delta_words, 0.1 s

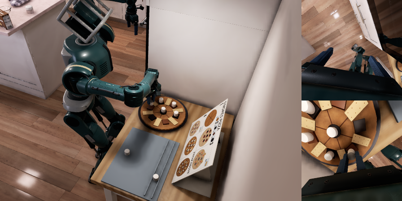R 33 1100 1118, -1 100 0, -79 0 -61, 22. L -102 912 1639, 1 100 0, 45 0 -89, 110. Base. Camera 1176, 2 70 71, 100 -3 0

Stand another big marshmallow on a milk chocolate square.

R left 1 down 17 tipaway 0 close 1 L right 0 B500500500
